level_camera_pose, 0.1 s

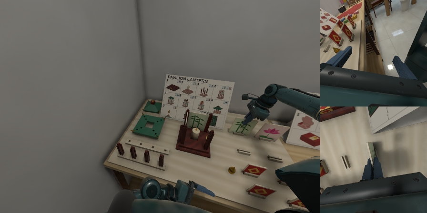R 476 472 464, -20 98 5, 28 0 96, 4. L 153 532 93, 90 39 -21, -41 55 -73, 110. Base. Camera 590, 0 62 79, 100 0 0
R619618366480598505528500596004 L538633273590539479459555427110 B500500500

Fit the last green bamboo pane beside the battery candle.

R619618366480598506528500596000
